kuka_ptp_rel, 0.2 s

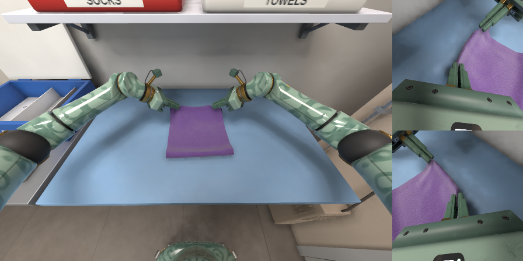R joints 79 34 -64 79 -104 63 128, 664 -85 856, 29 70 -66, 92 -39 0, 5. L joints 80 35 -65 81 -104 63 130, 659 88 858, 29 -69 -66, -92 -39 1, 4. Torso joints 202. Base. Head 0 50. Camera 206 0 1230, 64 0 -77, 0 -100 0

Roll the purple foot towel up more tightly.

R: PTP_REL {A1 1.78, A2 -5.81, A3 -0.49, A4 -12.33, A5 1.74, A6 1.05, A7 -6.62}
R: GRIP(0.0)
L: PTP_REL {A1 1.54, A2 -5.53, A3 -0.34, A4 -11.79, A5 1.78, A6 1.05, A7 -6.27}
L: GRIP(1.0)
